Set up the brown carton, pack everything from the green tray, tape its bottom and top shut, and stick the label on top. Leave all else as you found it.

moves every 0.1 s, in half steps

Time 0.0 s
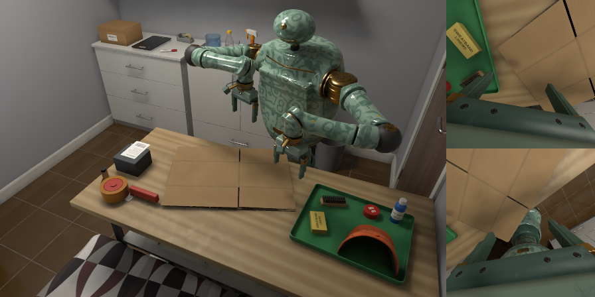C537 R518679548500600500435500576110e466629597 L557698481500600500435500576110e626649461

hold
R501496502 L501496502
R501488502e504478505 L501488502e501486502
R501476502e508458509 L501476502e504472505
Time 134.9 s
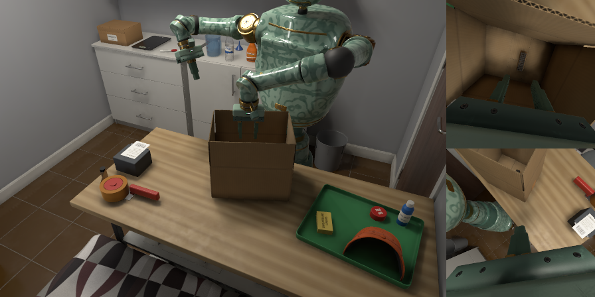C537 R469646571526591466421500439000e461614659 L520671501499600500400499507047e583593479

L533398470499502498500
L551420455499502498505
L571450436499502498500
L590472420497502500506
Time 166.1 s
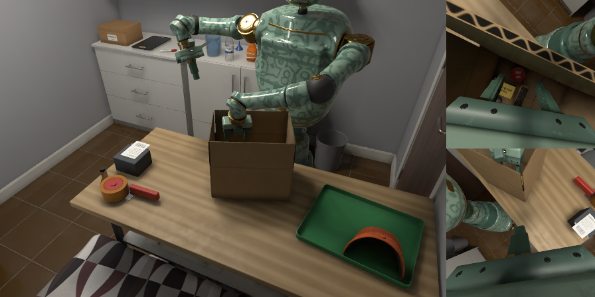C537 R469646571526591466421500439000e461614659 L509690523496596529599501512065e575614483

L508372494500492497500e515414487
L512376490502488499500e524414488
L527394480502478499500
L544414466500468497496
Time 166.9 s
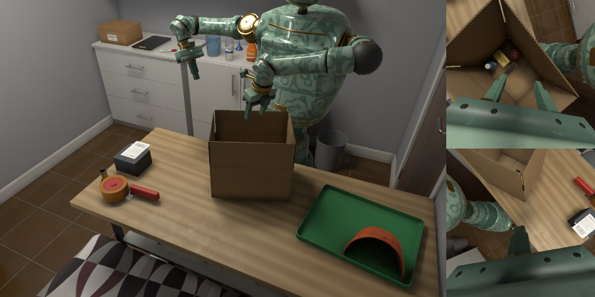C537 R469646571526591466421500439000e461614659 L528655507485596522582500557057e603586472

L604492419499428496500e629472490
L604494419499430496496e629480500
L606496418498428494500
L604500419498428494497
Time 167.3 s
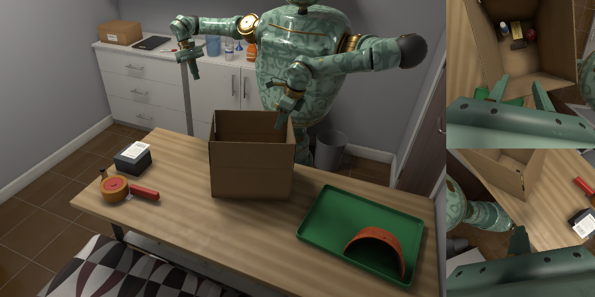C537 R469646571526591466421500439000e461614659 L550654490479597511542499591050e631582471

L601510422499428496500e618534514
L600522423499426496500e609556516
L597534425499424493500e593564519
L594546428502422493500e582564523
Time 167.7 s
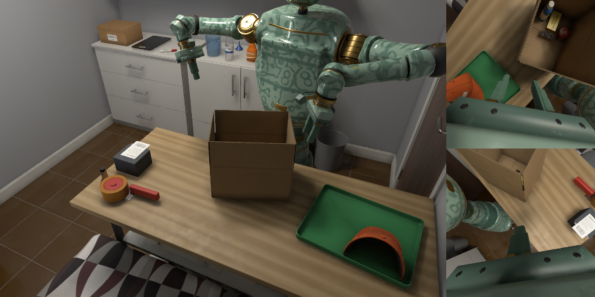C537 R469646571526591466421500439000e461614659 L571658474478598499489499599047e654592475

L590560430501420494500e571560527
L589572432501418494500e557552525
L587580436502418493500e543544524
L584584438503416495500e532536520
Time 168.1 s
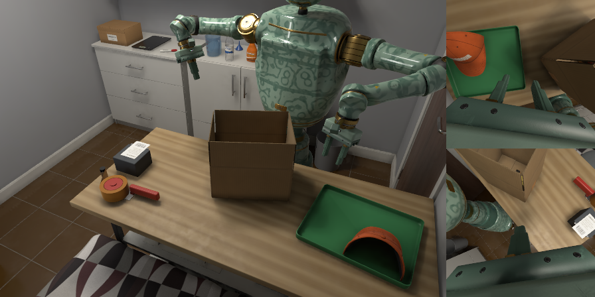C537 R469646571526591466421500439000e461614659 L590672459485598490435498576047e667603480

L581584441503418495500e522530518
L575576446502426496500e513524513
L558556460502446496500
L538536477500466497500
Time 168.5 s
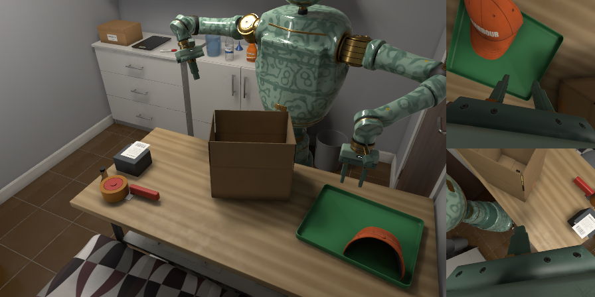C537 R469646571526591466421500439000e461614659 L605688448494599487406499533047e670609482

L518518488499484498500
hold
hold
hold
B499501497
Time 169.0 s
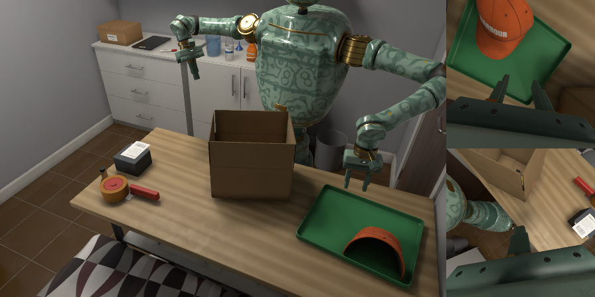C537 R469646571526591466421500439000e461614659 L607690447496599486404500527047e670609482

B497505489
B494510476
B491515463
B489520452
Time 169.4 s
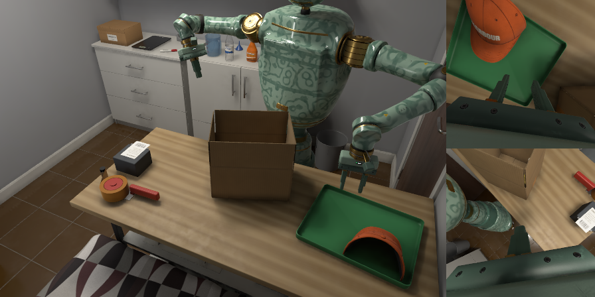C537 R472646578523591465417500445000e470614666 L602690445495599487406500533047e667609476

B487524444
B485528435
B483530429
B482532424
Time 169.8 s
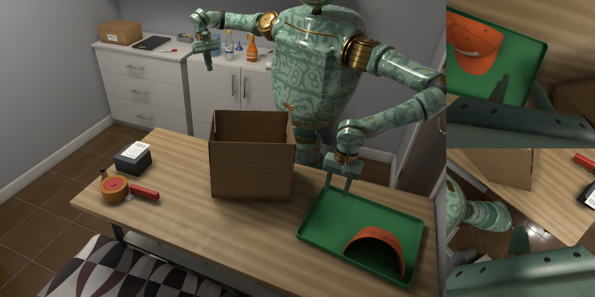C537 R484646596516591461408500461000e499614683 L587690441493599488413500550047e657609460

B482533423
B483533423
B484531426
B484529431
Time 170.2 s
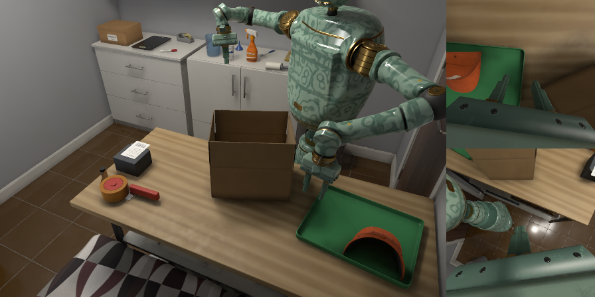C537 R504646614507591458401500483000e537614696 L568690440490599490427500568047e640609442

B485527437
B487523445
B489519455
B492514466
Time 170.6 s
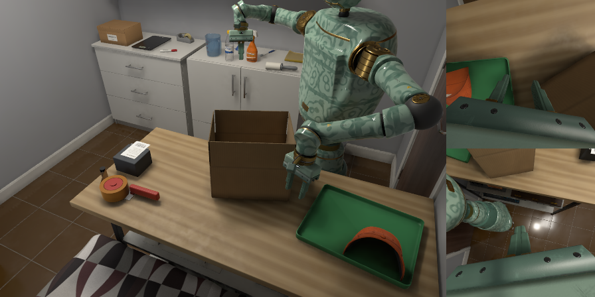C537 R520646625500591458400500500000e567614700 L555690442488599492439500580047e626609433

B495509478
hold
hold
hold
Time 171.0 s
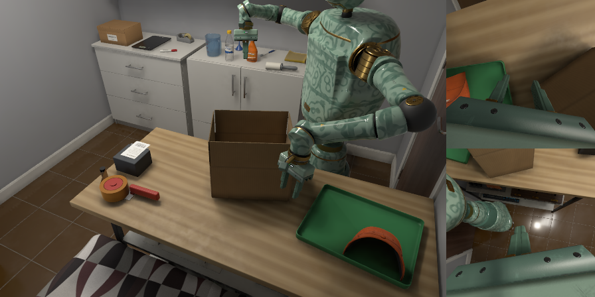C537 R524646627498591458400500504000e574614700 L551690443488599492443500582047e622609431

L502500496 B500500499
L512504474498494494500
L533512439494484487500
L559518402492474478500
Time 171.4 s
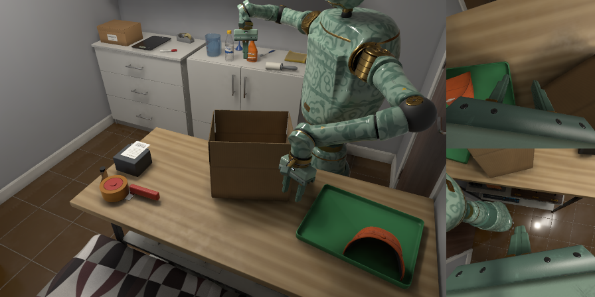C537 R524646627498591458400500504000e574614700 L554692437493599490439504579047e623609431

L589520372491464471500
L625516356493458464500
L655508354495452460500
L675496366497450459500
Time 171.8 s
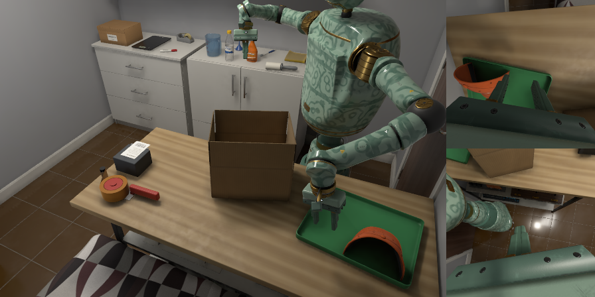C537 R524646627498591458400500504000e574614700 L579695408522597488421524557047e631611431

L684486387501452460500
L680476413505456465500
L659472438504462471500
L627472460502468477500
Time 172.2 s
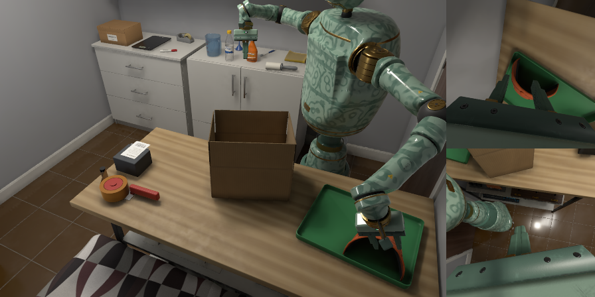C537 R524646627498591458400500504000e574614700 L616691389547588502415544531047e639612432

L587478477503478485500
L545486491502490493500
L516494497
hold
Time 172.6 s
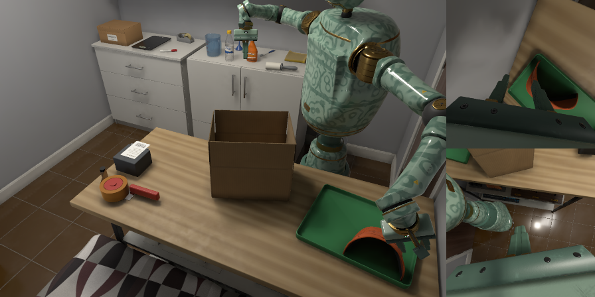C537 R524646627498591458400500504000e574614700 L628688386551585509416548523047e641612432

hold
L495518497
L492540494
L484570487499502498500
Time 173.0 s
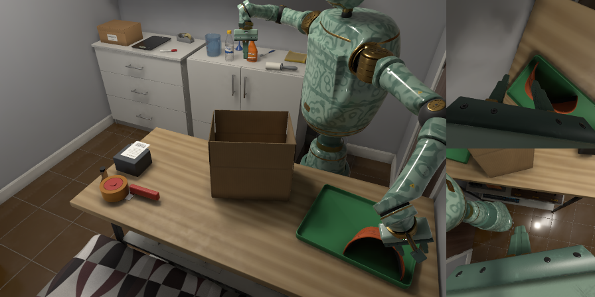C537 R524646627498591458400500504000e574614700 L627692385552585509416549523047e637612432

L482590484
L487586490499502498500e424546503
L498568504500502500500
L512540521
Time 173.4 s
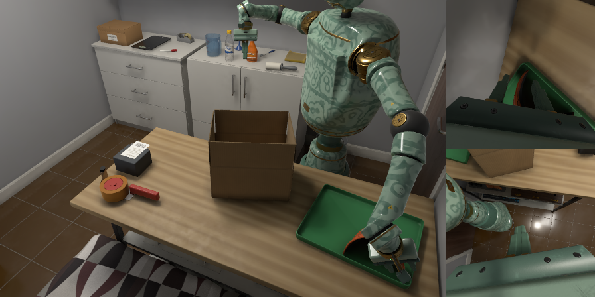C537 R523646627498591458400500504000e574614700 L625709384553584508417550524047e622620432

L518516532
L522506536
L521504535
L515502521
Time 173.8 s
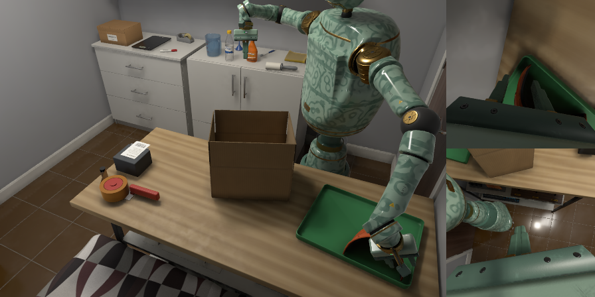C537 R524646627498591458400500504000e574614700 L629712391553585508417550524047e629617431

L506500508
hold
L500500500500500500460
L500500500500500500460
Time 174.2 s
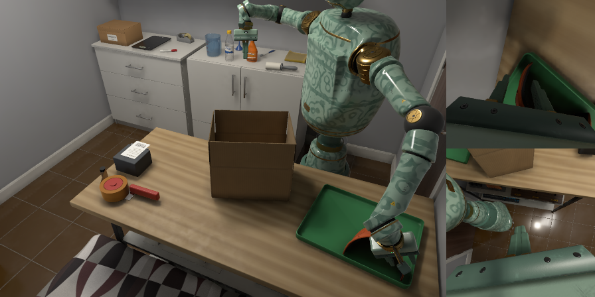C537 R524646627498591458400500504000e574614700 L629712392553585508417550524032e630616431

L503500500500500500468
hold
hold
hold
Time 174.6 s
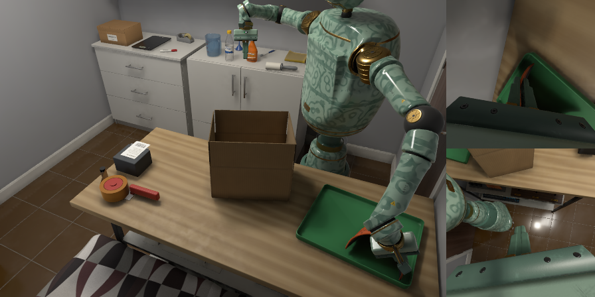C537 R524646627498591458400500504000e574614700 L630712392553584508417550524005e630617431

hold
hold
L500488500
L498472501
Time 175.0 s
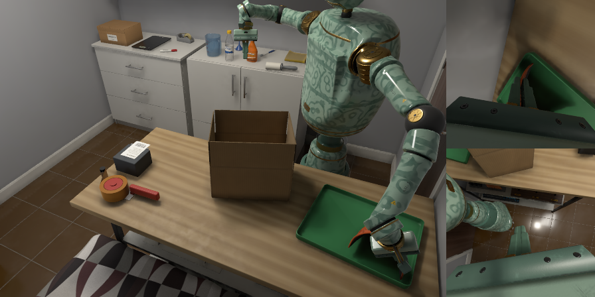C537 R524646627498591458400500504000e574614700 L630711391553585507417550524004e631616431

L494450505500504500500
L482434512500512500500
L459428526498528501500
L434428539496544501500
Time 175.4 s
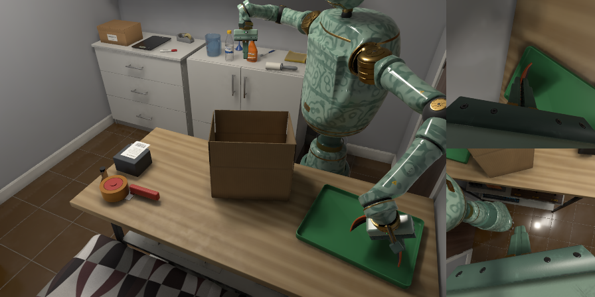C537 R524646627498591458400500504000e574614700 L623697395553585498421550536003e641611432

L416430546493554501500
L407430551492558499500
L406430552493562498500
L404432553494562499500
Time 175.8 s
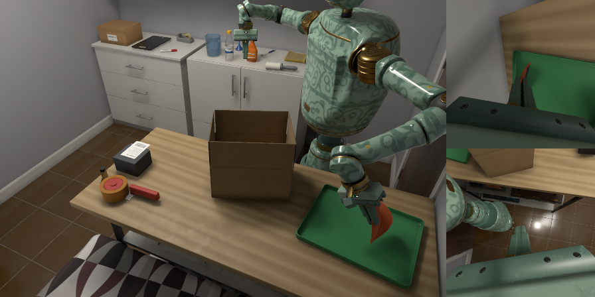C537 R524646627498591458400500504000e574614700 L604682406546584470443553563003e645608433

L405432558496560501500
L406432559496558501500
L407432564496556501500
L407434566497554503500
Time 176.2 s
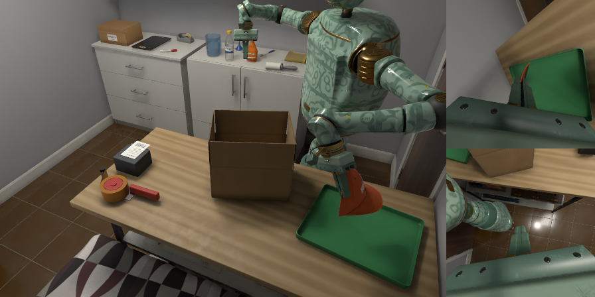C537 R524646627498591458400500504000e574614700 L584667419528583451473555579003e639608432

L411436571498552501500
L413434574500550503500
L416434577501548504500
L418434580503546503500e428490497
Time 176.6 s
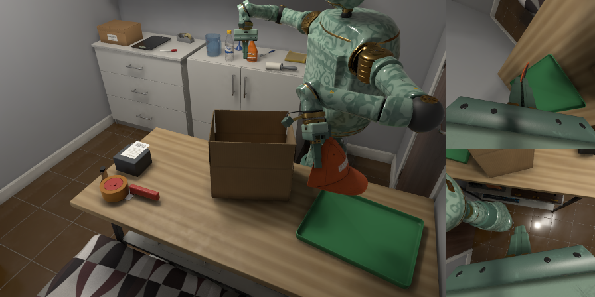C537 R524646627498591458400500504000e574614700 L565653435506583445502555583002e627609431

L420434582503546503500e423482501
L420434582503546503500e420476507
L420438582503544503500e415468513
L417440584503542503500e414462519
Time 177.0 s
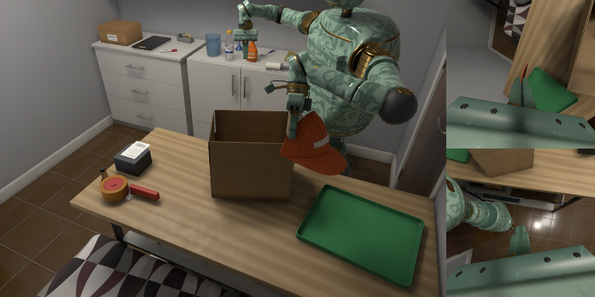C537 R524646627498591458400500504000e574614700 L547639453486584448528554579002e610604432

L417448584503540503500e418462526
L415454586503540503500e416466533
L412464585501536502500e409480541
L409474588501532502500
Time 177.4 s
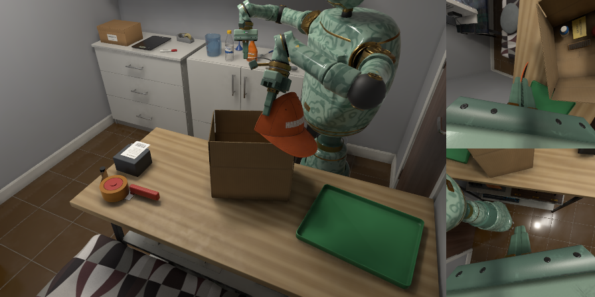C537 R524646627498591458400500504000e574614700 L529630471472584454548554569002e591597439

L406486591501528502500
L403492590501526502500
L405496589501524502500
L405500589501524502500e419536572
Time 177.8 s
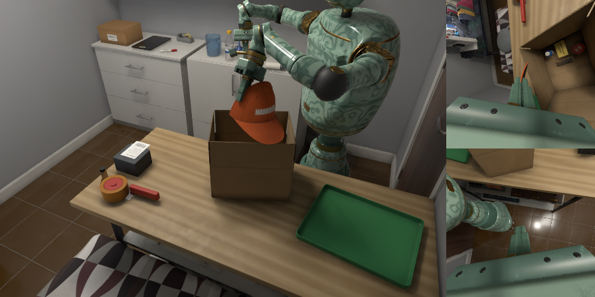C537 R524646627498591458400500504000e574614700 L509628491464585461560553559002e571597453

L406500588501522504500
L414502581500520503500
L436502561501516502500
L459502539501510502500
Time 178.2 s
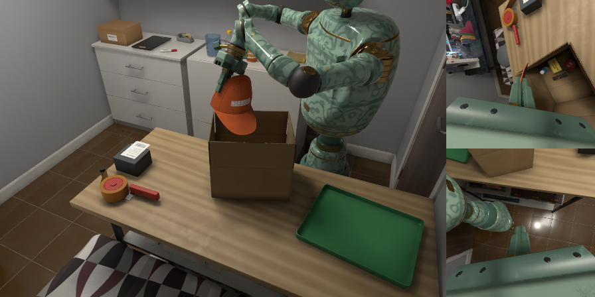C537 R523646627498591458400500504000e574614700 L493629506458585467568553551002e558603469

L481500515
hold
L500502497
hold
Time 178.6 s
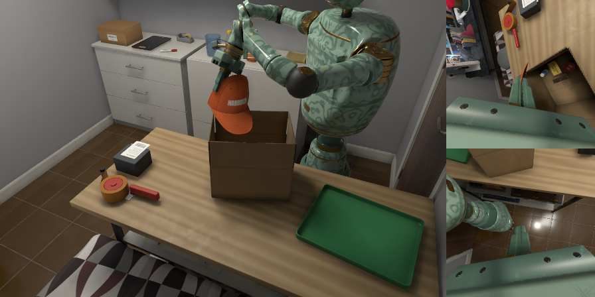C537 R524646627498591458400500504000e574614700 L491629507457584467568554550002e556605471

hold
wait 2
L502498496
hold
hold
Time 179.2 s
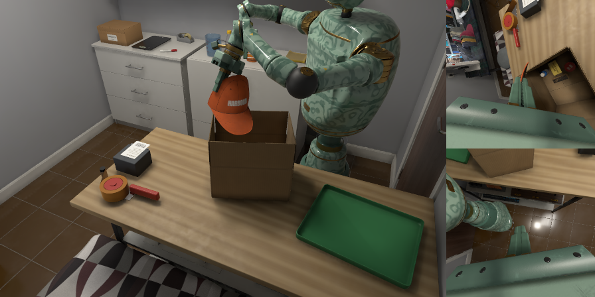C537 R524646627498591458400500504000e574614700 L491629507458584467568554551002e557605471

L501500502
hold
B500499502
B501496507
B502492515
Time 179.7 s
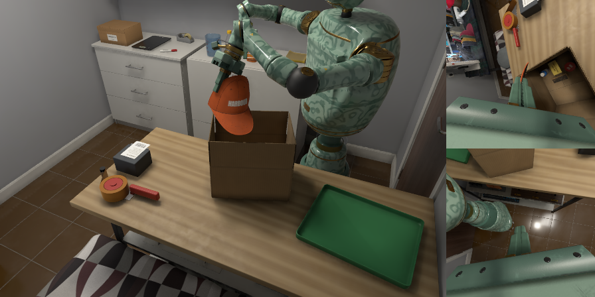C537 R523646627499591458400500503000e572614701 L492629506458584467567554551002e557605471

B504487523
B505483530
B506478537
B508475544
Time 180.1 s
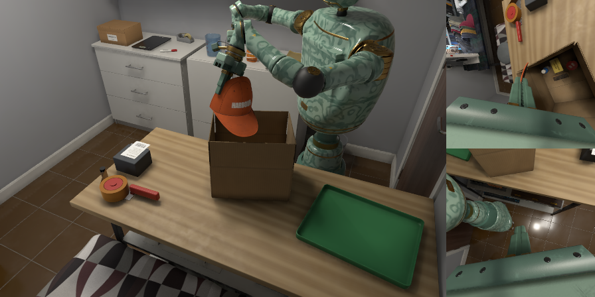C537 R515646624502591458400500495000e558614702 L494629502461584463563554557002e562605472

B509471551
B510467557
B512464563
B513461568
